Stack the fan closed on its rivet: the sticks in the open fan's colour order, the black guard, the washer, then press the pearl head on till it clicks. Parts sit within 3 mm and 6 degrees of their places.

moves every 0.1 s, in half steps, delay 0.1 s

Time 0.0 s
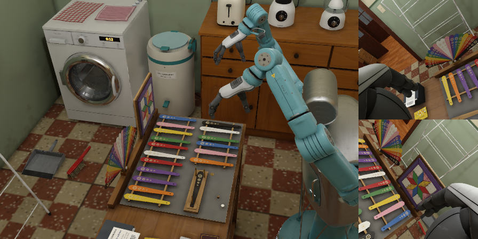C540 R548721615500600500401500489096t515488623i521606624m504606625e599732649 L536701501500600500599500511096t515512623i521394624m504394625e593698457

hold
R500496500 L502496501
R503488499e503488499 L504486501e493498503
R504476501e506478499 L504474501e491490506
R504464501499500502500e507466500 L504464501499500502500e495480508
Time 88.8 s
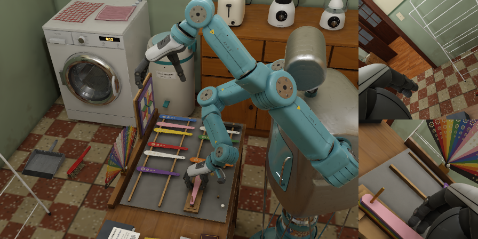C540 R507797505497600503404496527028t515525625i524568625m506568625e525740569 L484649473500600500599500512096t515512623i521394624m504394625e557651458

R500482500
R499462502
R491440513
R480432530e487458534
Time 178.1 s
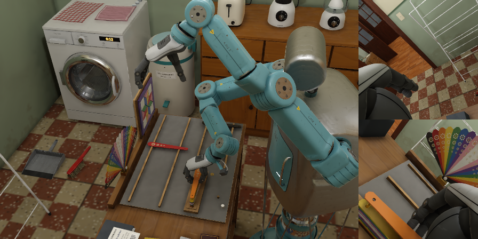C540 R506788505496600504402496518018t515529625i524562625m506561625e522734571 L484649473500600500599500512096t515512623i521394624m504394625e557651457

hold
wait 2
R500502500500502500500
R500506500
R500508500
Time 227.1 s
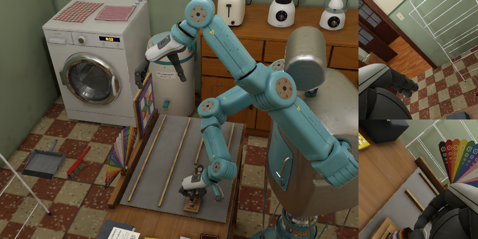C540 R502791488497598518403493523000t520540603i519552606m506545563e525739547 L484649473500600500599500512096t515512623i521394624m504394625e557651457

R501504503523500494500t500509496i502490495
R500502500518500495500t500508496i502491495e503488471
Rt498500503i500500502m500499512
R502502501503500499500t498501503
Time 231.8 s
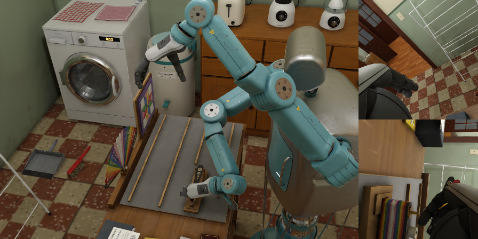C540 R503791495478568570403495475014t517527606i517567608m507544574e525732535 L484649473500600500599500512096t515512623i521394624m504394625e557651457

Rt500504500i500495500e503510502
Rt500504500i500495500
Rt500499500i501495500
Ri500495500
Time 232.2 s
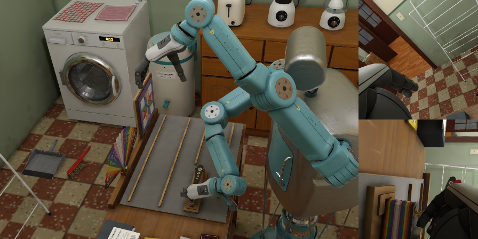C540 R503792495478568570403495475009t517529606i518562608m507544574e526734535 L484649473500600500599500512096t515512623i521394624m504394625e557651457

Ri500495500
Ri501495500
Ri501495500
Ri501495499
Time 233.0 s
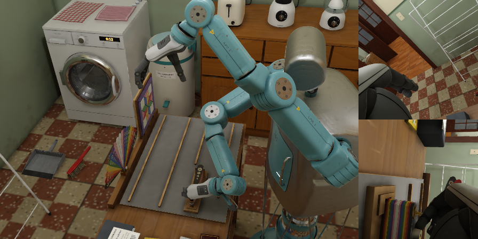C540 R503792496478568570403495475007t517529606i518557609m507544573e526734535 L484649473500600500599500512096t515512623i521394624m504394625e557651457

R500498500m500500497
R500492500
R499480502m500500497e491474496
R496470502498500499500t501502500i501495498m500500497e485460497
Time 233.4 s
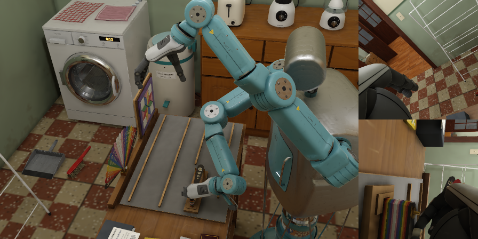C540 R503791496479568570403495475004t517531606i519555607m507544569e526734535 L484649473500600500599500512096t515512623i521394624m504394625e557651457

R485464509489502498500t500501500m500500497e480468523
R468468520478504497500i500498500
R450482532464504496500t500500499m499500500
R441498538453504495500m500500501
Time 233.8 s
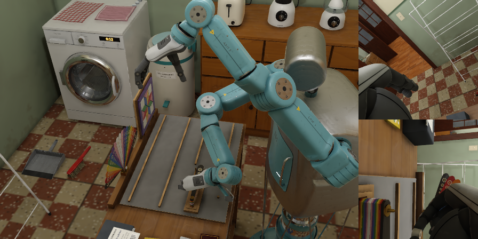C540 R498785498480576562403493477004t517531606i519555608m507544566e522727540 L484649473500600500599500512096t515512623i521394624m504394625e557651457

R439504539447504494500
R441506538445504493500
R445506536446506495500
R448506535446506495500
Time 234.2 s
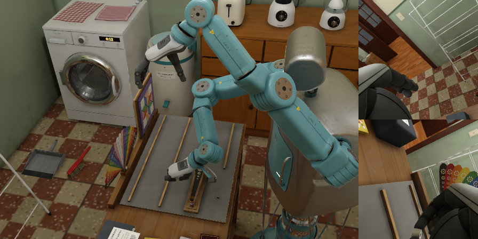C540 R486786505486594530402490484004t518530606i519555608m507544567e519727564 L484649473500600500599500512096t515512623i521394624m504394625e557651457

R449506534446504495500
R449506534447504494500
R449506534447504494500
R448508533444504494500t500502500i500497499m500500501
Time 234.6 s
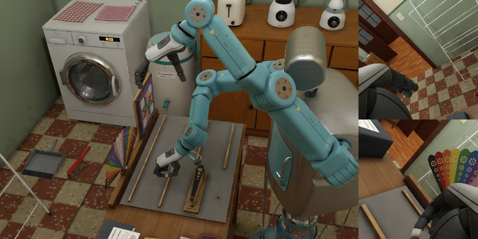C540 R475787510490599492401489492004t518530606i519555608m507544567e524730584 L484649473500600500599500512096t515512623i521394624m504394625e557651457

R448514533444504494500i501497499
R449522531446506495500t500503499i501496498m500500499
R456540526448506495500i501495498
R470556521451504494500m500500498
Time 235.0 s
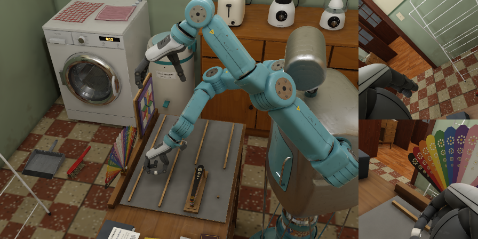C540 R465791516493589455400491499003t518532607i519555608m507544567e532734597 L484649473500600500599500512096t515512623i521394624m504394625e557651457

R483560511459502497500
R493554503472502499500
R501542498486502500500t500501499i500496498
R501528498i500497498m500500501
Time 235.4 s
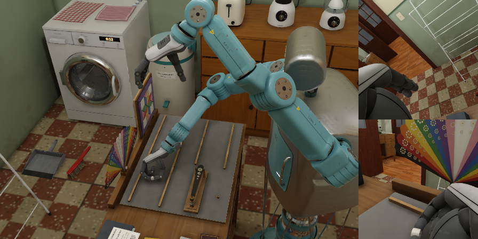C540 R461802517494575434400495503003t518532607i519555609m507544565e537742597 L484649473500600500599500512096t515512623i521394624m504394625e557651457

R501516498
Rm500500502
R500502500
hold
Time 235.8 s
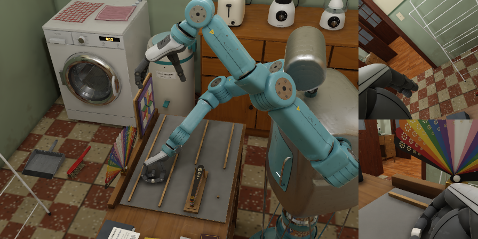C540 R462805517493574433400494503003t518532607i519555608m507544567e538745595 L484649473500600500599500512096t515512623i521394624m504394625e557651457

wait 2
R500504500
R500510500
R500510500
R500506500
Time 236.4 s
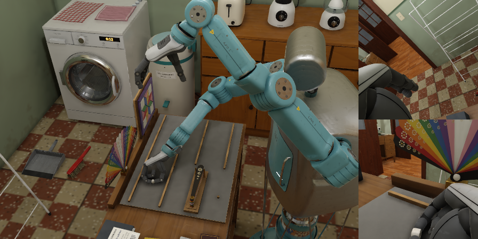C540 R462806517493574433400494504003t518532607i519555608m507544567e538746595 L484649473500600500599500512096t515512623i521394624m504394625e557651457

R500504500
hold
Rt499500500i500499500
Rt500499500i500501500
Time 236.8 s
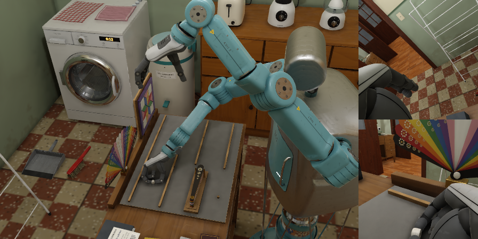C540 R462806517493574433400494504003t518532606i519555608m507544567e538746595 L484649473500600500599500512096t515512623i521394624m504394625e557651457

Rt500498500i500501500
Rt500497500i500502499
Rt499497501i500502500
Rt499493502i499507499m500500501
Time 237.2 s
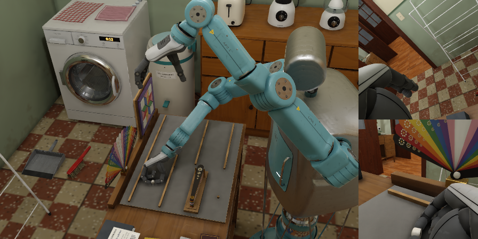C540 R462806517493574433400494504005t518531606i518557609m507544567e538746595 L484649473500600500599500512096t515512623i521394624m504394625e557651457

Rt498491501i499509499m500500504
Rt498491501m500500505
Rt498493501m499500504
R500502500t498495501m499500503
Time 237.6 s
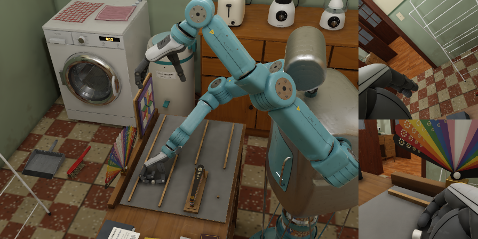C540 R461806517493574433400494504016t518524606i518566608m507544571e538746595 L484649473500600500599500512096t515512623i521394624m504394625e557651457

R500490500507500500500e491484503
R503480499519500500500t497497501m500500501
R500476500539500502500t499500500
R499484497555498503500t501505500
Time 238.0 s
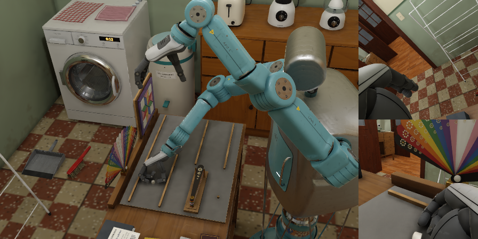C540 R462804517493578438400494503021t516520607i517567608m506544574e536743595 L484649473500600500599500512096t515512623i521394624m504394625e557651457

R498486496563498503500t502507499
R499490497565500502500
R501492498567500501500e457468438
R501492498567500501500t500502500e460470426
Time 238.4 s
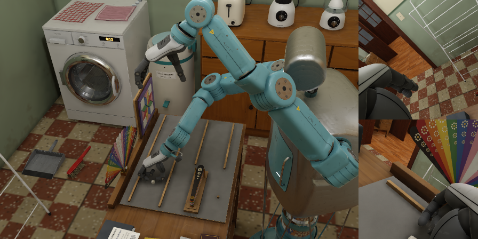C540 R461802518492597476400492500015t517526606i517567608m506544574e529737589 L484649473500600500599500512096t515512623i521394624m504394625e557651457

R498492499565500502500e466476418
R499494497565500502500
R502496497567500501500
R503500495567500501500
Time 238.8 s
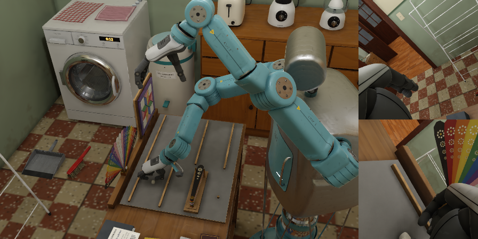C540 R461801520491597523400492496013t517528606i517567608m506544574e522732572 L484649473500600500599500512096t515512623i521394624m504394625e557651458

R503504495565500502500
R503504495561500502500
R502502497539500502500
hold
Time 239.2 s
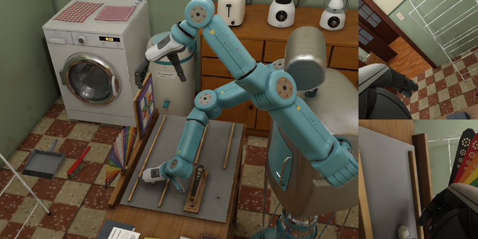C540 R462801521491576564400495492013t517528606i517567608m506544574e522734551 L484649473500600500599500512096t515512623i521394624m504394625e557651458

hold
hold
hold
hold
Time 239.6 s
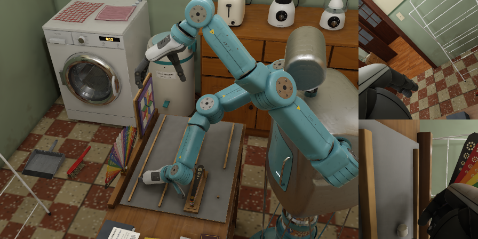C540 R462800521490572569400494492013t517528606i517567608m506544574e523734547 L484649473500600500599500512096t515512623i521394624m504394625e557651458

R501508498500496500500
R501516498500494500500
R501520498500494500500
R500518500500496500500
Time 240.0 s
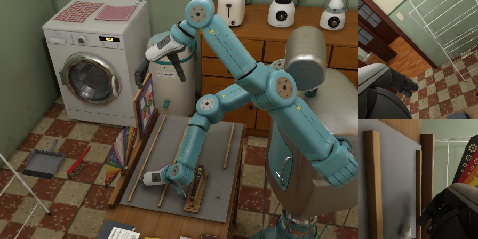C540 R462802520489572569401495490013t517528606i517567608m506544574e523735548 L484649473500600500599500512096t515512623i521394624m504394625e557651458

R500516500e502502494
R500512500t500501500i500497500
Rt500504500i500495500
hold
